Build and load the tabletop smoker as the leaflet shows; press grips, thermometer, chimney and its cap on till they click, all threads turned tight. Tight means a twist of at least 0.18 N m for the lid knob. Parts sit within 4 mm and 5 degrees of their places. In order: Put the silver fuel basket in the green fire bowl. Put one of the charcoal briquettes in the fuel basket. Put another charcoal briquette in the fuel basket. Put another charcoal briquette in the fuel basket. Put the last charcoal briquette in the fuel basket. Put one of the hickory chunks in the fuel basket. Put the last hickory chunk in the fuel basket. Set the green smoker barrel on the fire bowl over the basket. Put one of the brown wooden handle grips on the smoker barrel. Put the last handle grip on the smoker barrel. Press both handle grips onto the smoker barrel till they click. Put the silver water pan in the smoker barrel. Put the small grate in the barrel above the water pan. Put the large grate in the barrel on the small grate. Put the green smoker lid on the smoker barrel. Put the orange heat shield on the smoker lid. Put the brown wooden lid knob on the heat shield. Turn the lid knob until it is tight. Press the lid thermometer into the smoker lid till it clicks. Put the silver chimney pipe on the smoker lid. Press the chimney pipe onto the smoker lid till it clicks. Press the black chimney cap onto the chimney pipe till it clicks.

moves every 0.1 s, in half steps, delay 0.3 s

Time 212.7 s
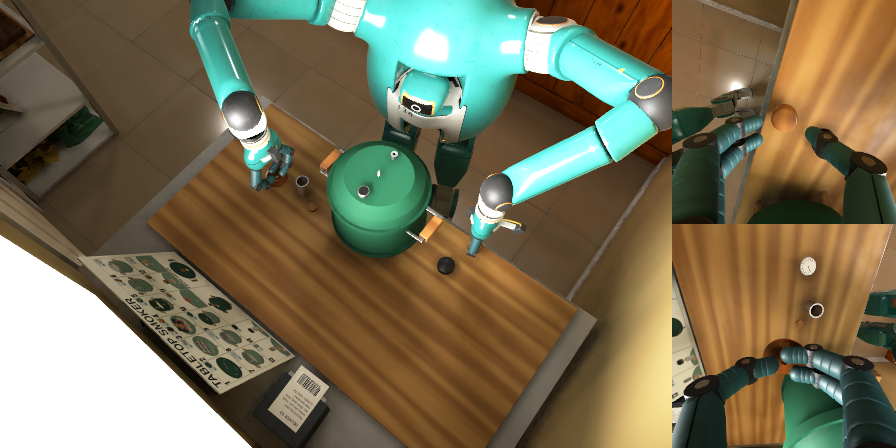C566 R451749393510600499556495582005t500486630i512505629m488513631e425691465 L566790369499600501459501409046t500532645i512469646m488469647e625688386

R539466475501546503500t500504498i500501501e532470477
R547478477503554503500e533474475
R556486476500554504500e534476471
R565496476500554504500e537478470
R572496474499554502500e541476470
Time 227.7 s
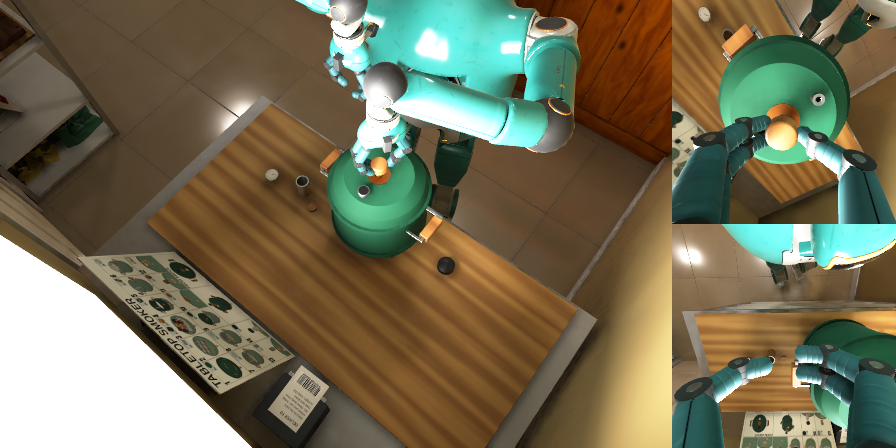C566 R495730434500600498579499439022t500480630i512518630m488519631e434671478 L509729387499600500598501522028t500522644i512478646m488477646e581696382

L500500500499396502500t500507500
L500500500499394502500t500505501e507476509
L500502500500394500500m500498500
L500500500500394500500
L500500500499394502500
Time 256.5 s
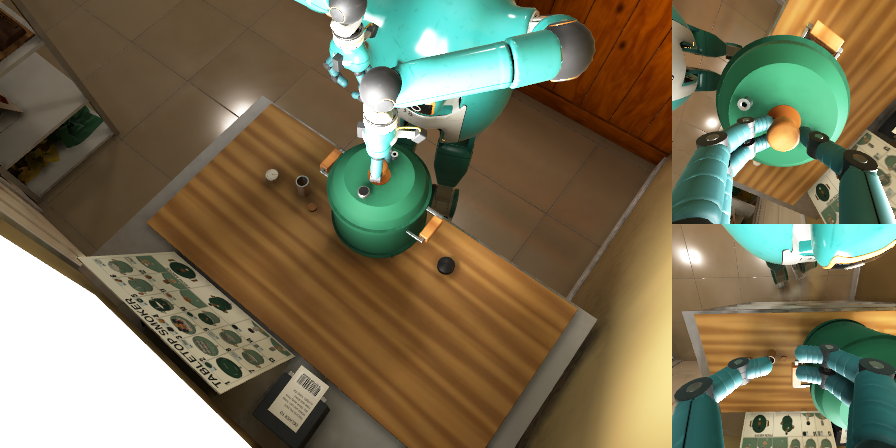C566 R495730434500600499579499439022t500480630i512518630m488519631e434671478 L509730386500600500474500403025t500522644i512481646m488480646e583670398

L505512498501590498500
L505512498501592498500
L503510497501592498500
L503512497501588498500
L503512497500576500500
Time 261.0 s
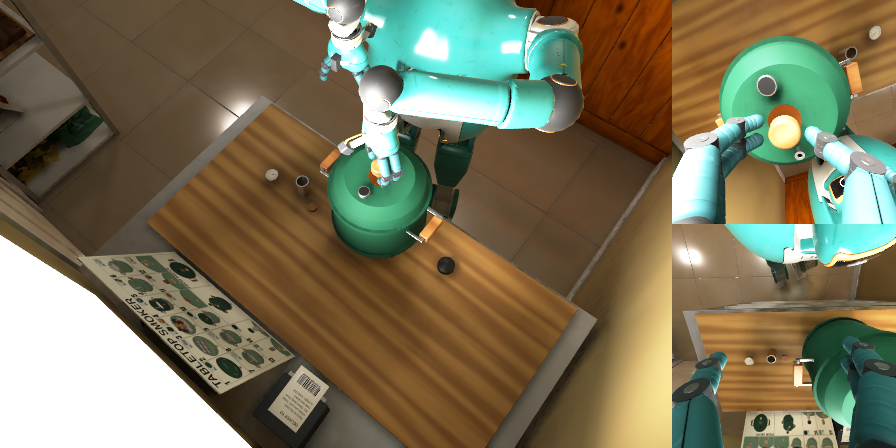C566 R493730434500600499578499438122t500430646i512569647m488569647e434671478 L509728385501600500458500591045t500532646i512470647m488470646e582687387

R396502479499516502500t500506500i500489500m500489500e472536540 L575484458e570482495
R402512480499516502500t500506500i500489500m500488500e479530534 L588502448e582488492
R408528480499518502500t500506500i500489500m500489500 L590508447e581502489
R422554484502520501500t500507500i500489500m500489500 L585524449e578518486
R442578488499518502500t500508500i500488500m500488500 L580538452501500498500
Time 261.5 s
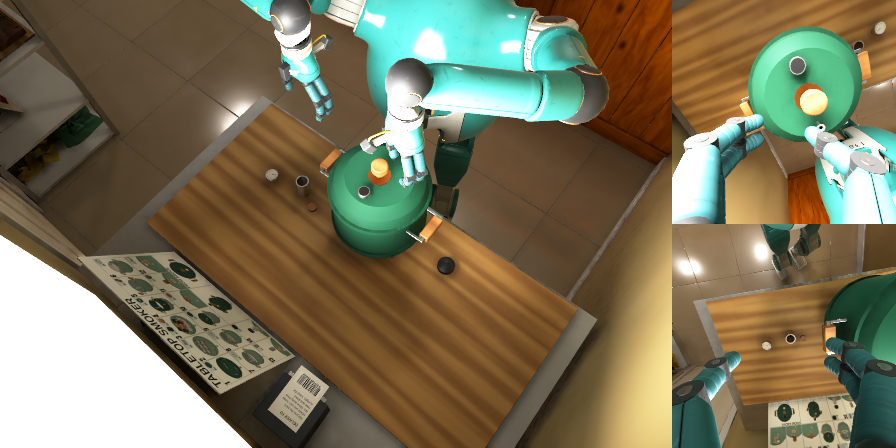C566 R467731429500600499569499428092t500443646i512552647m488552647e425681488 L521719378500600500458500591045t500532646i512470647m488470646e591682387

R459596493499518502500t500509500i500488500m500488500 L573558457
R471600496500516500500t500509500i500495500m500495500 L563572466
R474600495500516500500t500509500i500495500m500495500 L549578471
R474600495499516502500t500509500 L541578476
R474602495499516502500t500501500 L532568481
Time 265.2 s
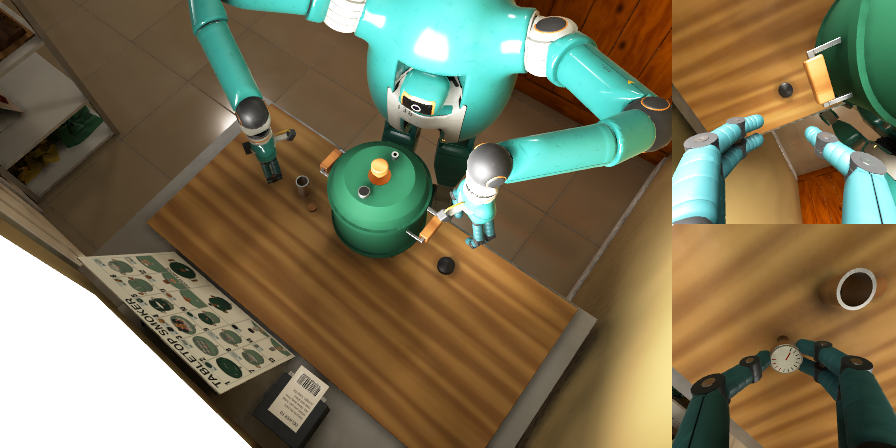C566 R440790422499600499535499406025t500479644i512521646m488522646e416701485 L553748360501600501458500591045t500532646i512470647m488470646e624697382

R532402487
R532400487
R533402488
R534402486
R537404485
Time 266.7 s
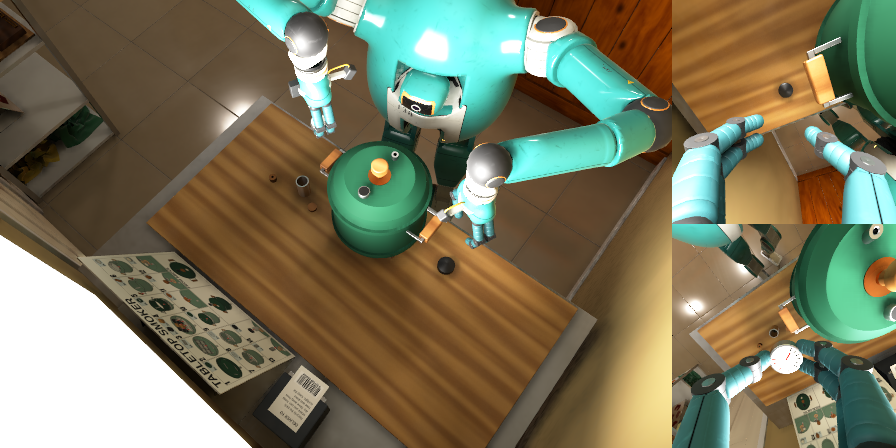C566 R480722408500600499536499407025t500479644i512521646m488522646e436672470 L553748360501600501458500591045t500532646i512470647m488470646e624697382

R597496466e570480449 L500494500500500500500
R594502469e570488448
R579510473e558496457 L500502500
R552522481e537502470
R524524491
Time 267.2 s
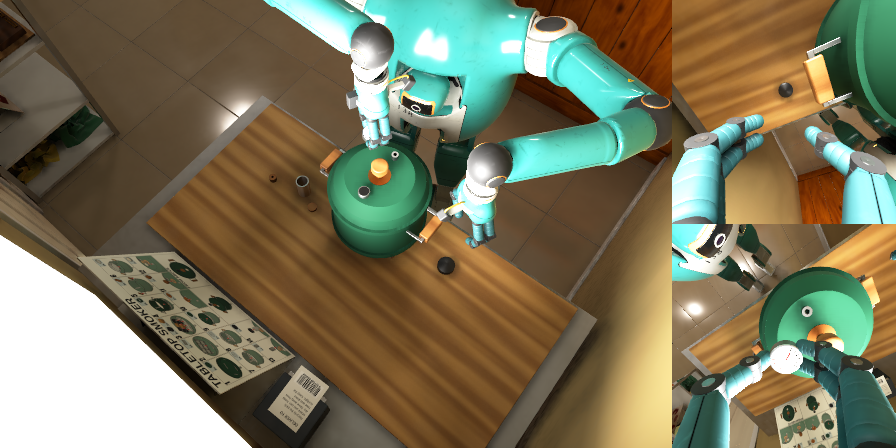C566 R507721399499600499536500407025t500479644i512521646m488522646e454665454 L553748360501600501458500591045t500532646i512470647m488470646e624696382

R508510497498498499500
hold
hold
Rt500532484i500471487m500471487
R499506502499500497500
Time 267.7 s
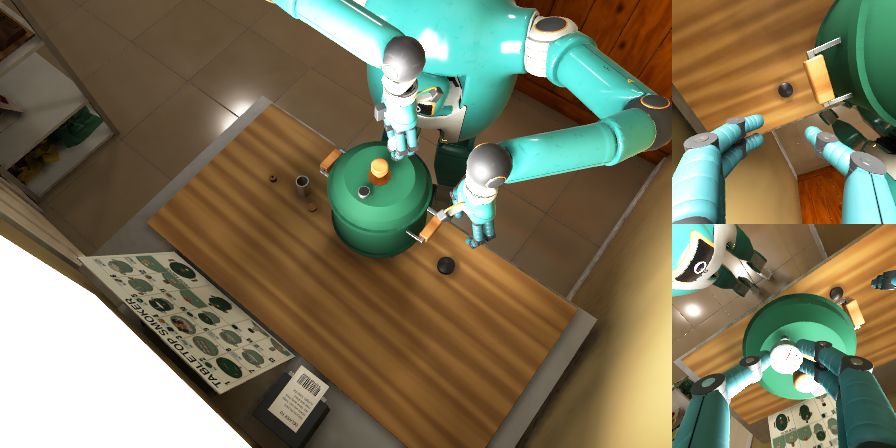C566 R517725396499600499537499407025t500479644i512521646m488522646e463665447 L553748360501600501458500591045t500532646i512470647m488470646e624696382

R499518502498502495500
R498524504497502497500
R499522502
R500518500498500499500
R500516500
R499512502
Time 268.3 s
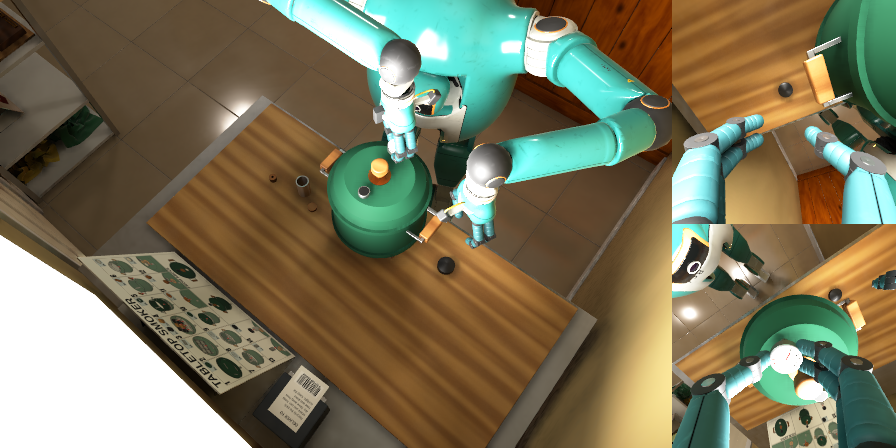C566 R517728396502600498536497407025t500479644i512521646m488521646e461666447 L553748360501600501458499591045t500532646i512470647m488470646e624696382

R500508500
hold
hold
R499508502
R499512502
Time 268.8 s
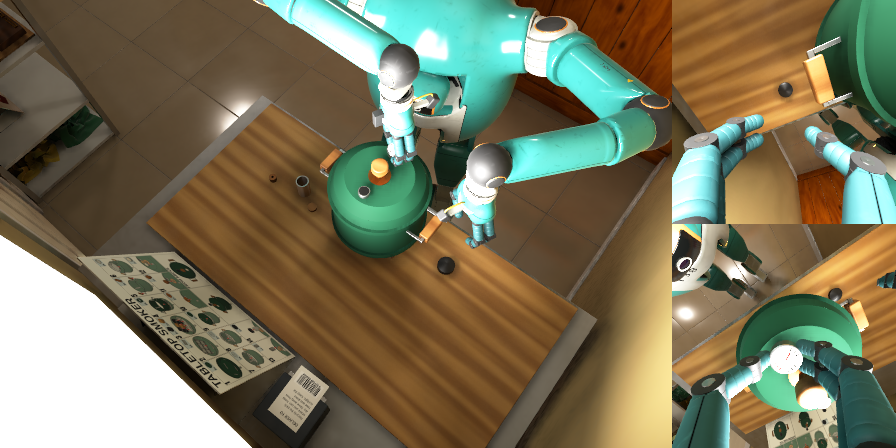C566 R517731396502600496536496407025t500479644i512521646m488521646e460667446 L553748360501600501458499591045t500532646i512470647m488470646e624696382

R500518500
R500522500
R500522500
R500526500
R500530500t500533483i500472489m500473489
R500530500
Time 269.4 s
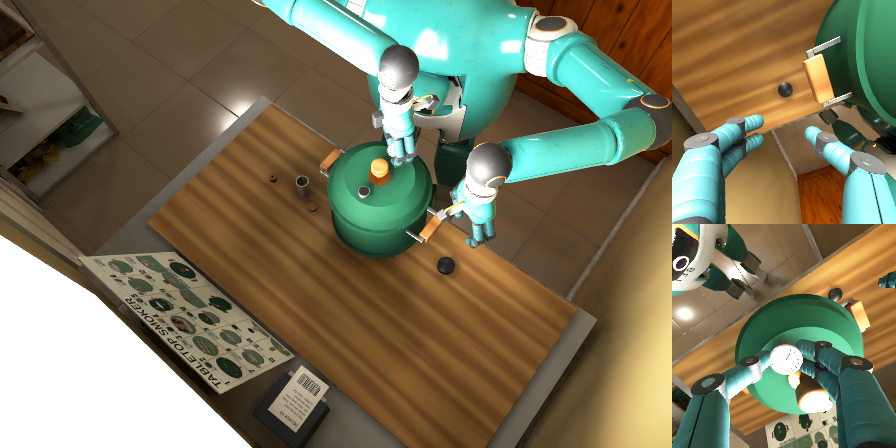C566 R517732396502600496536495407025t500479644i512521646m488521646e460668446 L553748360501600501458500591045t500532646i512470647m488470646e624696382

R500530500
R500528500
R500530500
hold
hold
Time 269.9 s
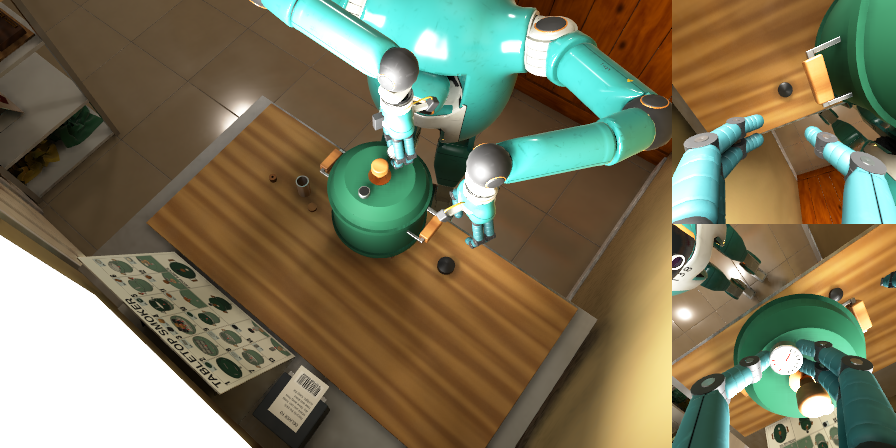C566 R517733396502600496536495407025t500479644i512521646m488521646e459668446 L553748360501600501458499591045t500532646i512470647m488470646e624697382

R501506498502500501500
R501508498504500502500t500526488i500479492m500479492
Rt500509497i500492498m500492498
Rt500499500i500501500m500501500
R500510500t500498500i500502500m500502500
Rt500498500i500503500m500503500
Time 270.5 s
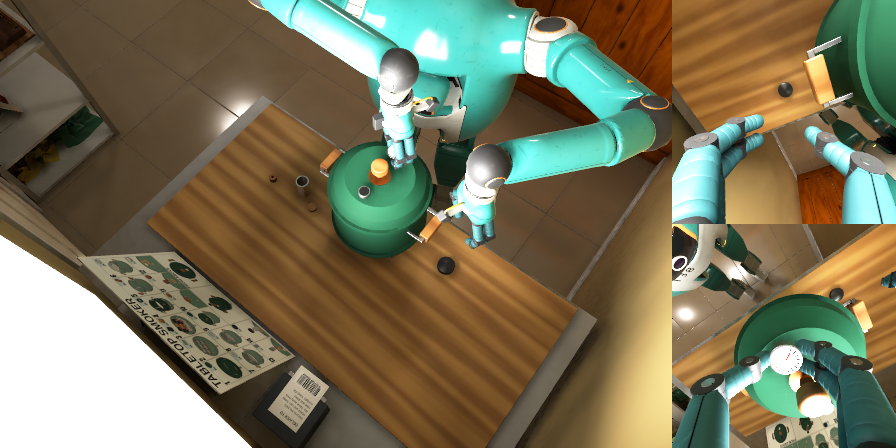C566 R517733396502600496536496407026t500478644i512521646m488521646e459668445 L553748360501600501458499591045t500532646i512470647m488470646e624697382

Rt500497500i500504500m500504500
Rt500491501i500510500m500508500
Rt500490501
Rt500494501i500506500
R500498500
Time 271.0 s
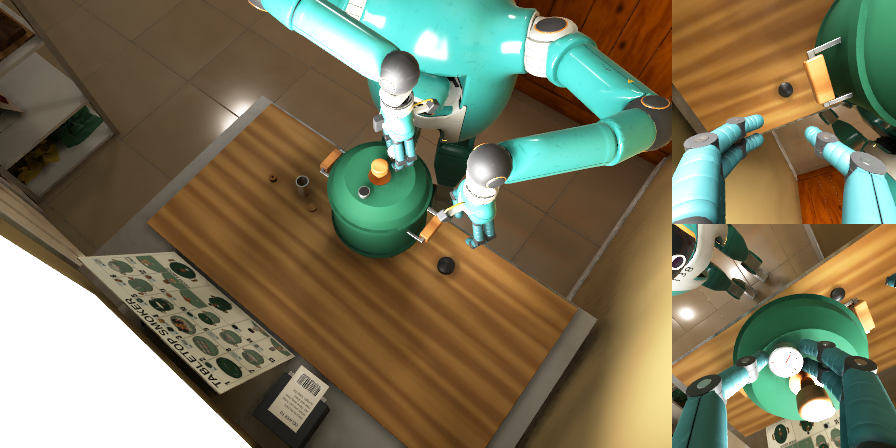C566 R517734396502600497536496407034t500474644i512525646m488526646e460669445 L553748360501600501458500591045t500532646i512470647m488470646e624696382

R500476500
R497450501i500499500
R485434504i500499500
R468434508i500499500e487484529
R438458517i500500501e462492542
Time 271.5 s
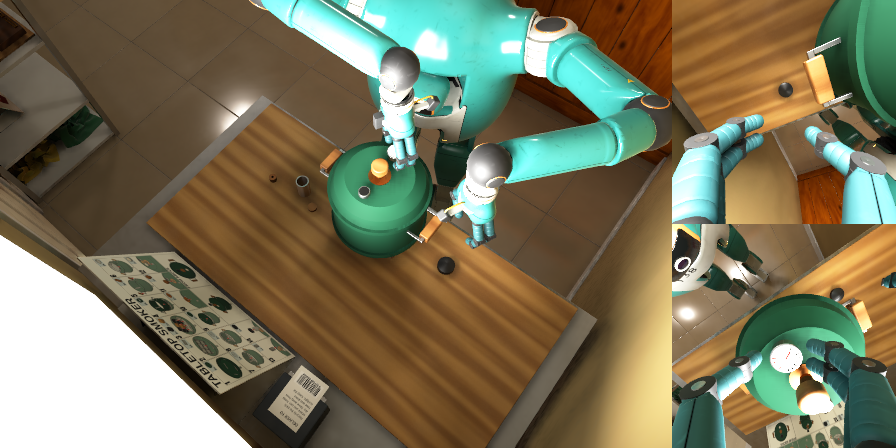C566 R517731396502600497536496407048t500467645i512532646m488532646e460668445 L553748360501600501458500591045t500532646i512470647m488470646e624696382

R410486527i500501500e440506548
R395502531502500501500m500500501e427518553
R393500530e431522555
R396504529e436524557
R398514530e441528557
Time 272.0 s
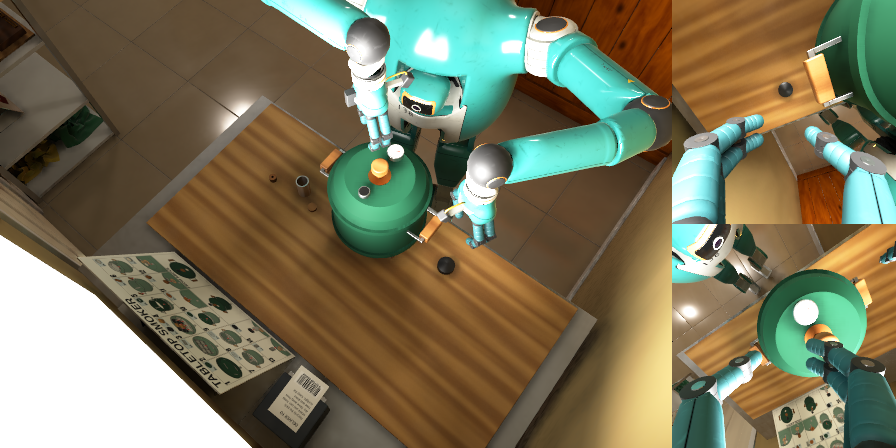C566 R502720401502600497536496407048t500467645i512532647m488532646e452666455 L553748360501600501458499591045t500532646i512470647m488470646e624697382

R402522530502500501500
R408540528
R420564524501500503500i500499500
R436580518501500503500
R458592512
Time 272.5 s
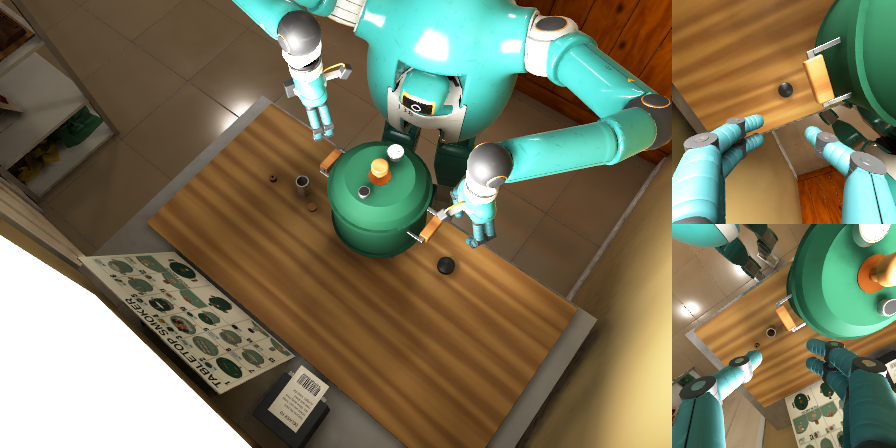C566 R474723409502600498536497407048t500467645i512533647m488532647e434673471 L553748360501600501458500591045t500532646i512470647m488470646e624696382

R475602509e479532508
R489606504e486526498
R497608503e490524487
R499608502502502501500e490524478
R502604501
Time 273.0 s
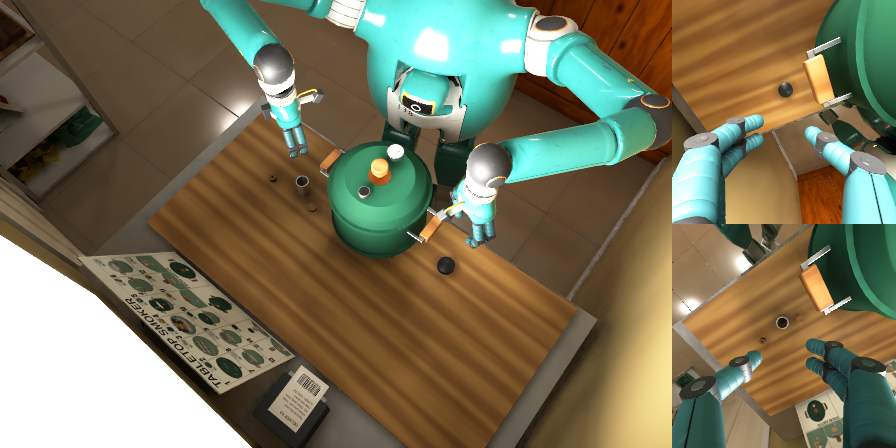C566 R461747413501600499536498407048t500467645i512532647m488532647e424685478 L553748360501600501458500591045t500532646i512470647m488470646e624696382

R502600501500500500500
R502590501
R502570501
R500548500
R500524500
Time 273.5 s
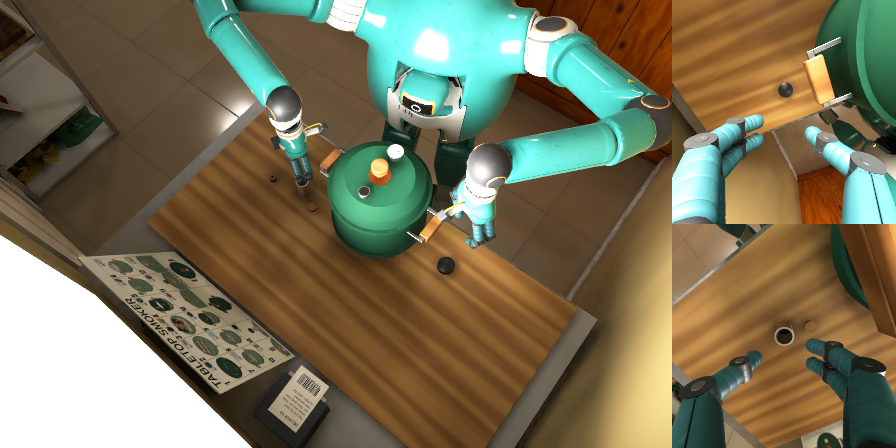C566 R461775413500600500535500406048t500467645i512532647m488532647e422692472 L553748360501600501458500591045t500532646i512470647m488470646e624696382

R500508500
hold
R500500500
R500504500e503494497
R500520500
R497536501502500501500
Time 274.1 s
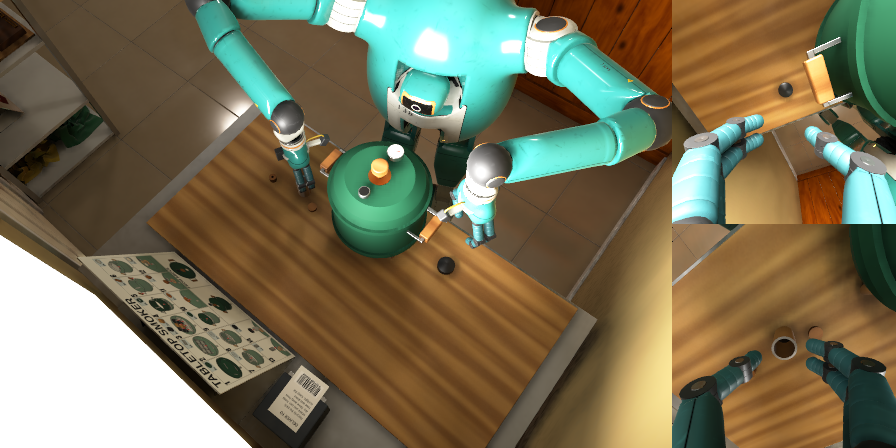C566 R461784413500600499536499407048t500467645i512532647m488532647e421696469 L553748360501600501458500591045t500532646i512470647m488470646e624696382

R497544501
R500538500t500504500i500496500m500495500
R500524500t500505500i500495500m500494500
R499510502i500495500
R500502500t500505500i500495500m500494500
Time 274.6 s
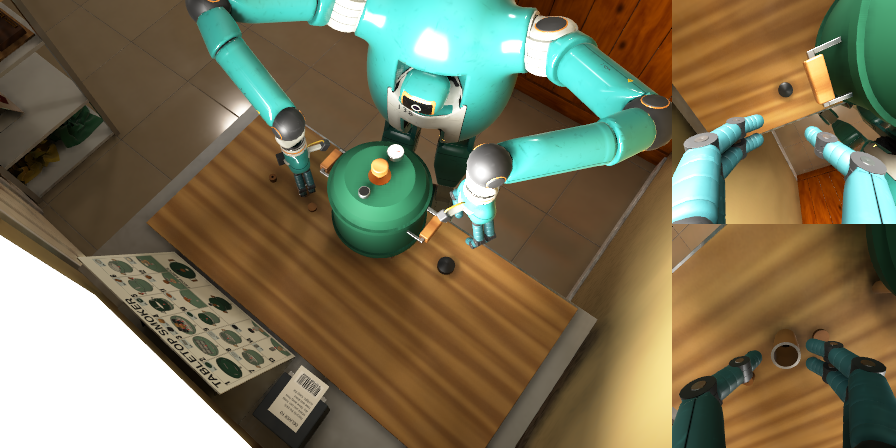C566 R460791413500600500535500407048t500467645i512532647m488532647e422698466 L553748360501600501458499591045t500532646i512470647m488470646e624696382

Rt500505500i500495500m500494500
Rt500505500i500495500m500494500
Rt500505500i500495500m500494500
Rt500505500i500495500m500494500
Rt500499500i500495500m500499499
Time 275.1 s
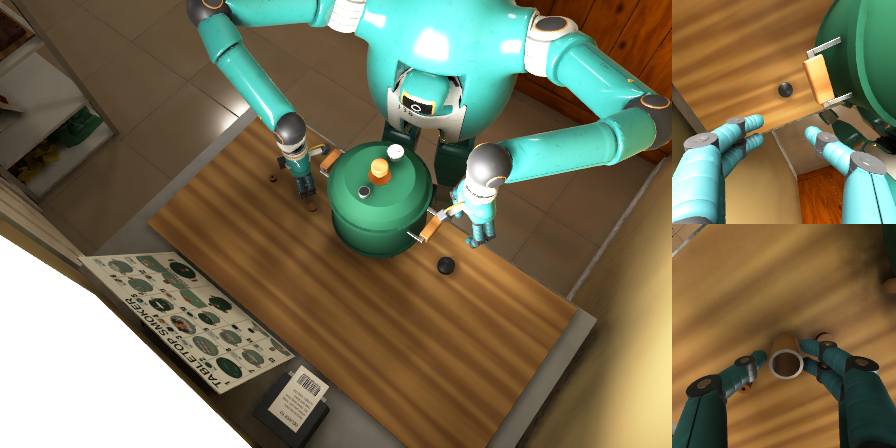C566 R460794413500600500535500407034t500474645i512525647m488524647e421699464 L553748360501600501458500591045t500532646i512470647m488470646e624696382

Rt500504499i500497499m500495498
Rt500512496i500492497m500489496
R500496500t500518494i500490496m500487496
R500472500
R500444500500502500500
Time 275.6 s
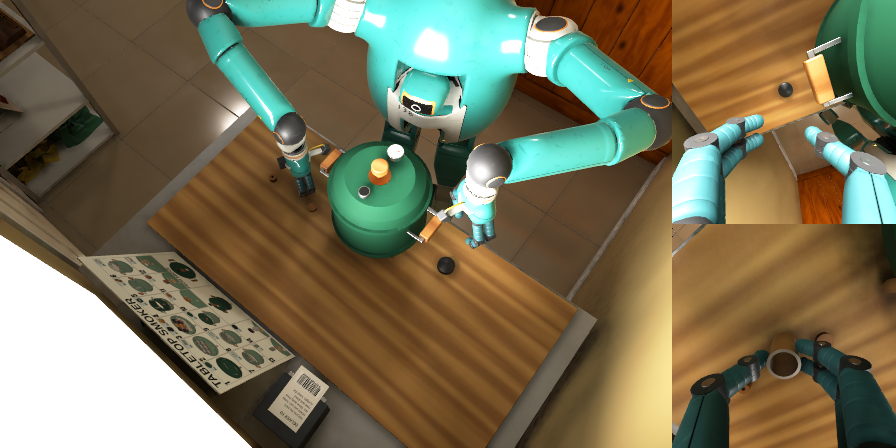C566 R460794413500600500535500407028t500475646i512520647m488521647e421699464 L553748360501600501458499591045t500532646i512470647m488470646e624696382

R500416500499504502500m500487496e504462532
R500400500499504502500i500490497
R500390500500506500500t500516494i500489497m500486496
R498390499500508500500t500518493i500488496m500484495
R498390499502506501500t500520492i500486495m500483494
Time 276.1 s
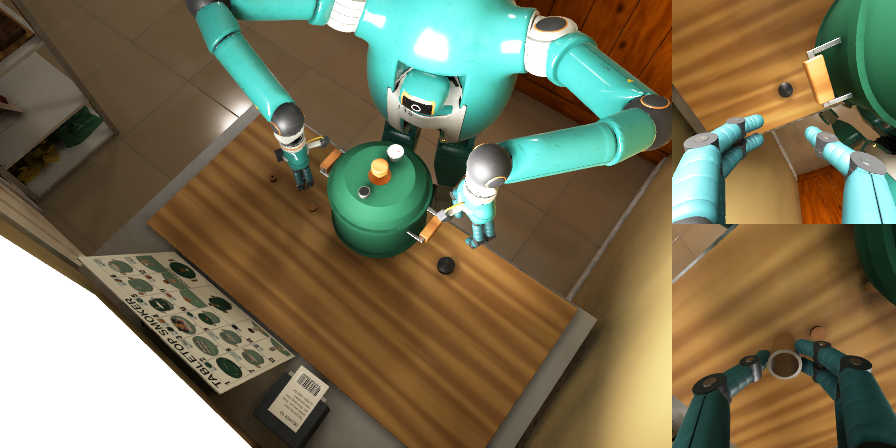C566 R460783413499600500534500406025t500478645i512520646m488520647e422695469 L553748360501600501458499591045t500532646i512470647m488470646e624696382

R500390500502506501500t500521491i500485494m500482493e515466520
R501388498500506500500
R502388496500506500500i500485495
R508392491502508501500
R520398478502508501500e531460479
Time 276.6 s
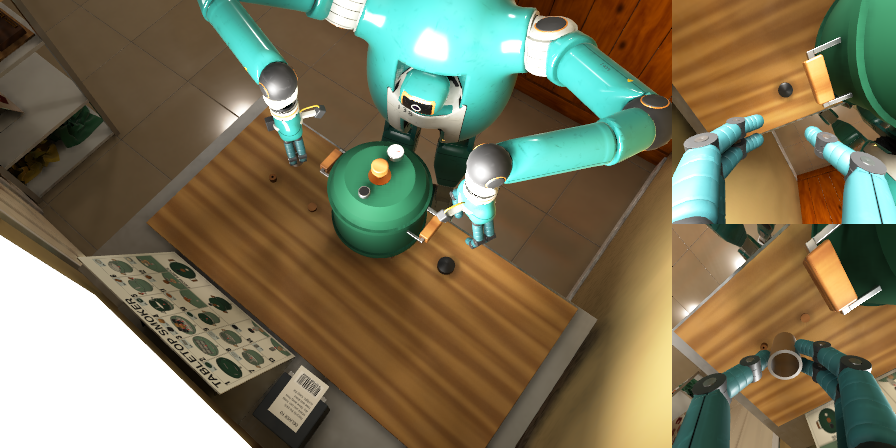C566 R460753413499600500529500404024t500478645i512520646m488520647e424686477 L552748360501600501458499591045t500532646i512470647m488470646e624696382

R542416459500508500500e545454456
R560438441500508500500
R571466431500508500500
R576486424500506500500
R578498420500506500500e569482421
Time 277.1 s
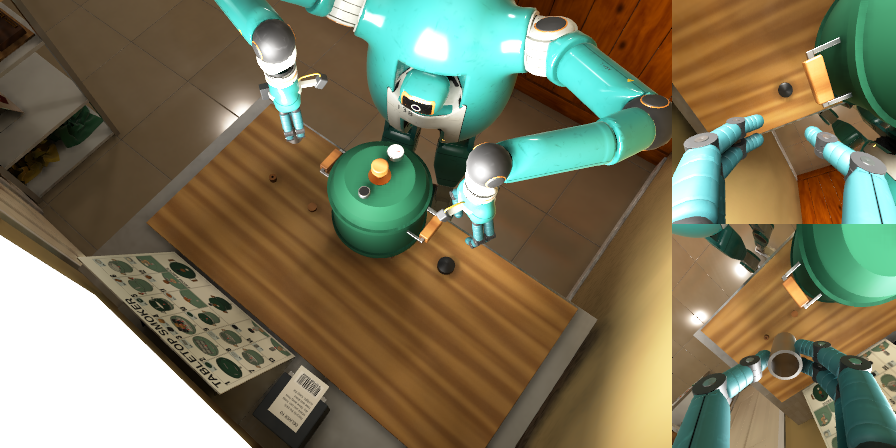C566 R465725409500600499522499402024t500478645i512519646m488520647e431676474 L552748360501600501458500591045t500532646i512470647m488470646e624696382

R580502421500506500500
R579502423498506499500t500519493i500487496m500484495
R575504428498506499500t500521492i500485495m500482494
R562500437498506499500
R547500453
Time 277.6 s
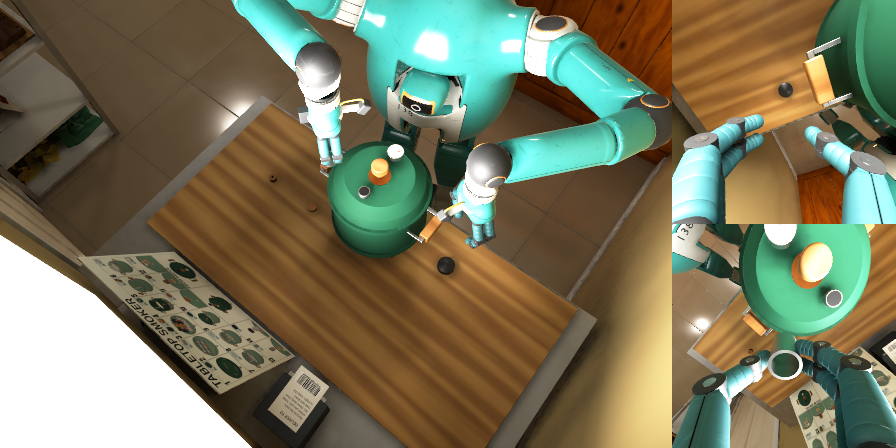C566 R486720388500600500516500401024t500478645i512520646m488520647e449670452 L553748360501600501458500591045t500532646i512470647m488470646e624696382

R526500476t500518493i500487495m500483494e535498480
R509500493t500514495i500490497m500486496e514494497
Re503498499
hold
hold
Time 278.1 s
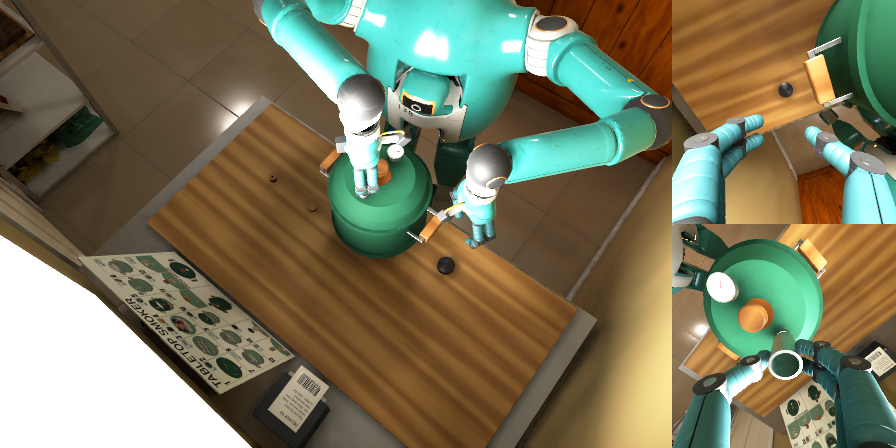C566 R501720374500600500512500401024t500479645i512520646m488520647e465672438 L553748360501600501458499591045t500532646i512470647m488470646e624696382

hold
hold
R498512504499500502500
R499528508497500503500
R499532506
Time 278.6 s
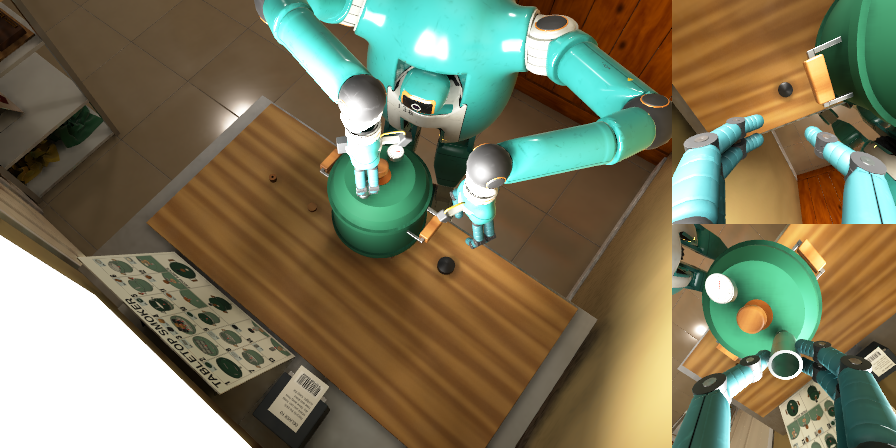C566 R501721374500600500512500401025t500478645i512520646m488521647e465672438 L553748360501600501458499591045t500532646i512470647m488470646e624696382

R499524502
R500514500
R500506500
hold
hold
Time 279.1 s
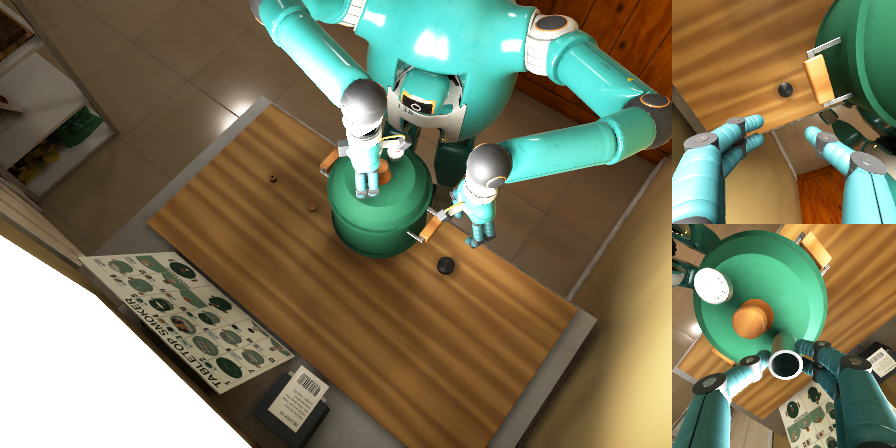C566 R500726375499600498512498401025t500478645i512520646m488521647e462673439 L553748360501600501458499591045t500532646i512470647m488470646e624696382

R500500500t500511496i500492497m500489496
R500502500t500504499i500497499m500496499
R500500500t500499500i500501500m500501500
R500494500t500498500i500502500m500502500
R500480500t500497500i500503500m500503500
R500468500t500502500i500498500m500496499
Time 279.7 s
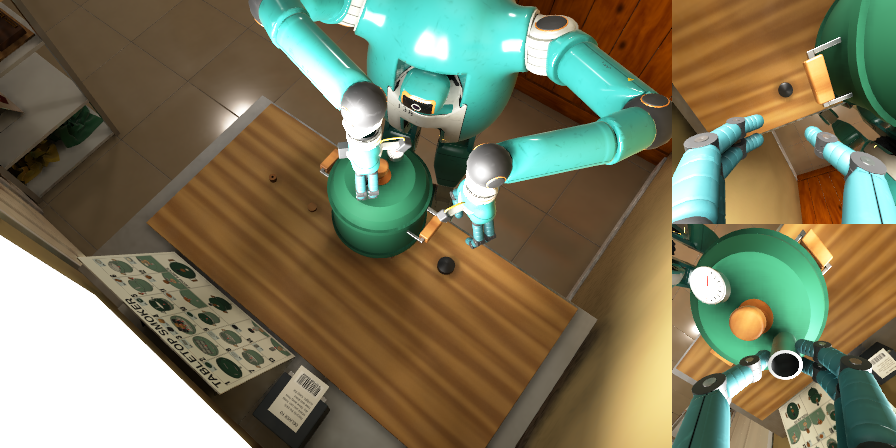C566 R500727375499600498512498401026t500478645i512520646m488521647e462674439 L553748360501600501458499591045t500532646i512470647m488470646e624696382

R500468500503500499500t500508498i500494499m500492498
R500476500t500511497i500491498m500489497
R500488500t500511497i500492498m500491497
Rt500510497i500492498m500491498
Rt500497502i500502501m500503501
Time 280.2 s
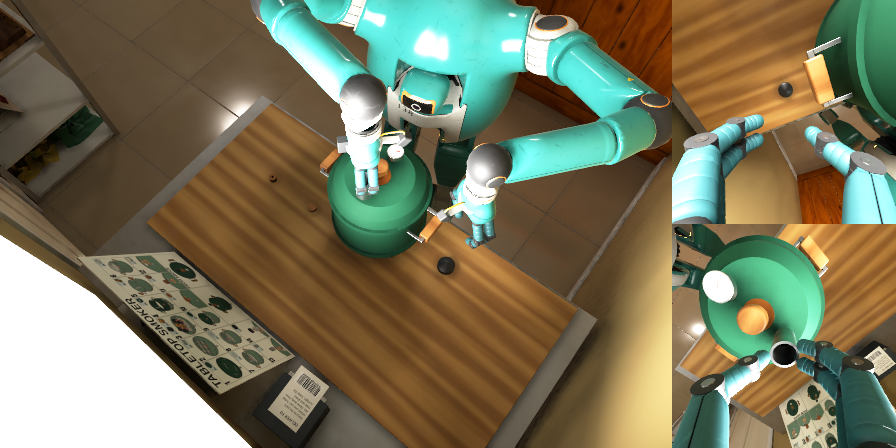C566 R500722375499600499512499401026t500478645i512521646m488520647e463673439 L553748360501600501458500591045t500532646i512470647m488470646e624696382

Rt500501500i500497500m500498500
Rt500494503i500504502m500504502
Rt500504499i500496499m500496499
R500502500t500512496i500491497m500491497
R500504500499500497500t500498501i500501501m500502501
R500504500t500495503
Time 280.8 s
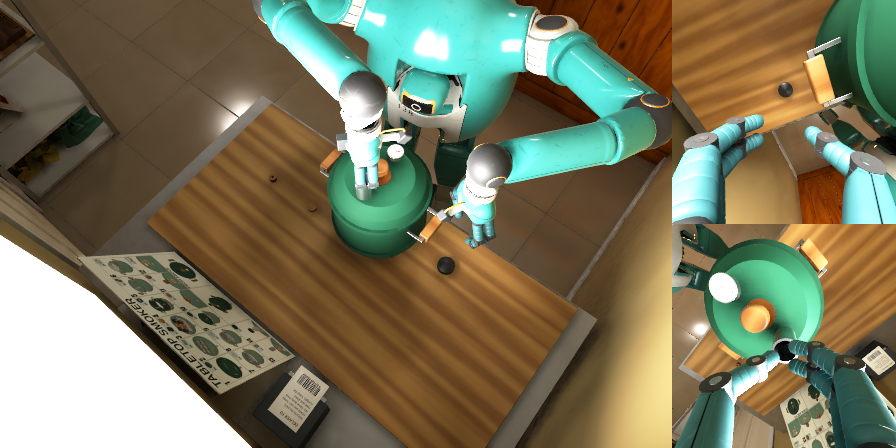C566 R500720375499600500512500401011t500485644i512514646m488513645e464672439 L553748360501600501458499591045t500532646i512470647m488470646e624696382

hold
R500502500
hold
hold
hold
